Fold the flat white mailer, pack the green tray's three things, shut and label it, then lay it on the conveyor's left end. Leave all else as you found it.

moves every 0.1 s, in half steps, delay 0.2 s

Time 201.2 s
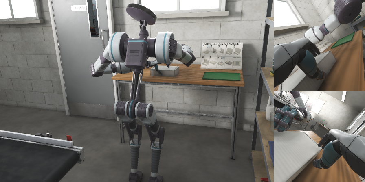C518 R570641914456590498411455495062t522517653i530599655m506599655e614609811 L564645863562576520428565477080t521492653i530392655m506392654e398629831

R538434485500518485500e563480467 L460424521494490519500
R559462472499522489500 L442450538495488511500
R576484463498524493500 L426470554497488503500
R582490459498526493500 L420480561499490502500
R587494456498526493500e573510428 L417484564500490500500
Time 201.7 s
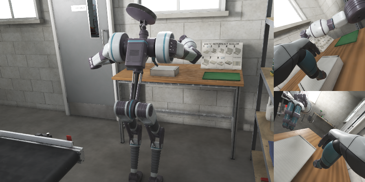C518 R580623912468595503406468510062t522517653i530599655m506599655e627603804 L554625867549585521422553467081t521493653i530392655m506392654e394612838

R587494456498524493500e568502429 L417486564500488500500
R587494456498524493500e561500431 L417488564500488500500
R584494459498524493500e554498433 L420486563500490500500
R575494463497522495500e546496439 L428486557500490500500
R562496469497518495500e536496451 L439490546500490500500
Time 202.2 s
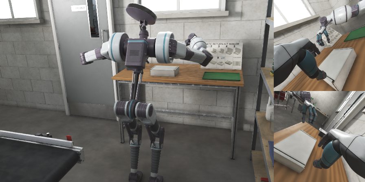C518 R606621899478597509409476535062t522517653i530599655m506599655e649605782 L529619885547585526426553458081t521493653i530392655m506392654e373596827

R534498484499510497500e521496473 L466494527
R512502495498504499500 L488500511
hold
hold
B499501500
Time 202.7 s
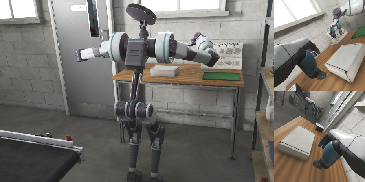C518 R617620894481598510413479545062t522517653i530599655m506599655e655605775 L518617893545585528429553455081t521493653i530392655m506392654e369592824

B492504499
R498498499 B480510496
B466517494
B456522492
B452525492
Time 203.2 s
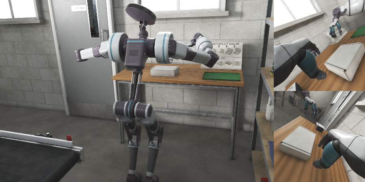C518 R616621892481598509414479546062t522517653i530599655m506599655e652605771 L517619891545585528428553455081t521493653i530392655m506392654e366592821

L497496497 B454524492
B461520493
L506504506499500502500 B473514495
B487507498
hold
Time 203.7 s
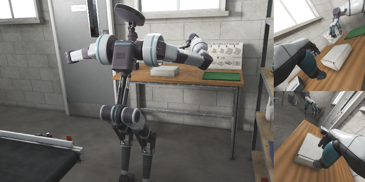C518 R599619869482598510415479548062t522517653i530599655m506599655e633605749 L500617871546584527427554457081t521493653i530392655m506392654e350592807

hold
hold
L498500499
hold
hold
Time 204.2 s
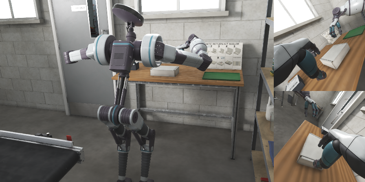C518 R598621867482598510415479549062t522517653i530599655m506599655e631605746 L500618870546585527427553457081t521493653i530392655m506392654e348592806

hold
hold
hold
R505504506498506499500t500501500i500499500m500499500 L487502523503490499500m500501500
R511508512499512497500t500504500i500496500m500495500 L470504549503480497500t500496500i500504500m500504500
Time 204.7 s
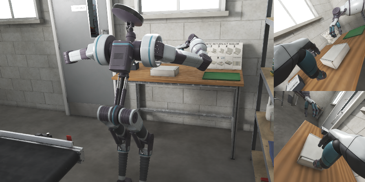C518 R598620867482598510415479549062t522517653i530599655m506599655e631605746 L499618869546585527427553457081t521493653i530392655m506392654e347592805

R516512517497516495500t500508500i500492500m500492500 L458510573503472497500t500493500i500507500m500508500
R521514521495518494500t499511500i500490500m500490500 L452510588506466495500t500490500i500510500m500510500
R522514524495520494500t499511500i500489500m500489500 L449512591508464496500t500489500i500511500m500511500
R523516522497520495500t500510500i500489500m500489500 L449512591508462496500t500490500i500511500m500511500
R521516521497520495500t500508500i500494500m500494500 L450510591508462496500t500490500i500511500m500511500
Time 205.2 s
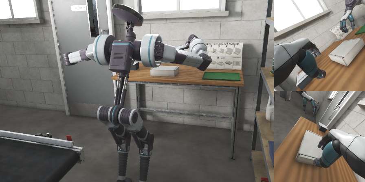C518 R601622870486599509421483558048t522523654i530591655m506592655e631604746 L490619884542583537438556445068t522487653i530398655m506399654e347596803

R521516521497520495500t500504500i500496500m500496500 L450510593508462496500t500491500i500511500m500511500e522540505
R520514523497520495500t500500499 L450512593508462496500t500491500i500505500m500505500
R521514521497520495500t500504499i500495499m500497499 L452510588508464496500t500492500i500505500m500505500
R516512517497516495500t500502500i500499500m500499500 L461510572507470498500t500495499i500505499m500502499
R511508512499510497500 L473506552504478499500t500501500i500502500m500501500
